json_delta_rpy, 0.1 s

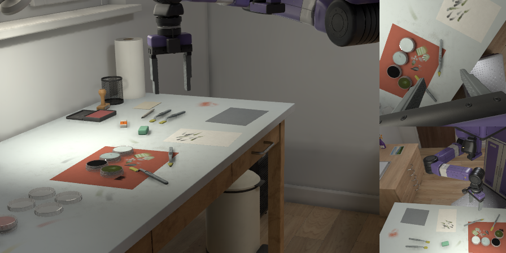R 575 401 983, 0 0 -100, -3 -100 0, 77. Camera -1026 908 1342, 91 -32 -27, -34 -94 -3

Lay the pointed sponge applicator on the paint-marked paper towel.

{"arm": {"position": {"x": 4.0, "y": 2.3, "z": -20.4}, "rotation": {"roll": -0.1, "pitch": 0.1, "yaw": -2.5}, "grip": 0.51}}
